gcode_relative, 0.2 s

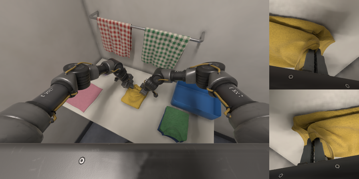R 580 -66 62, 35 20 -91, -83 51 -21, 4. L 620 19 62, 7 -40 -91, 90 -36 23, 3. Base. Head 0 56. Camera 122 0 758, 56 0 -83, 0 -100 0

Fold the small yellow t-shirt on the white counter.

T1 G91 G1 X0.9 Y-0.7 Z-4.3 A-0.2 B-0.3 C0.0 S1.6
T2 G91 G1 X0.9 Y-0.9 Z-4.0 A0.0 B-0.2 C0.1 S1.5
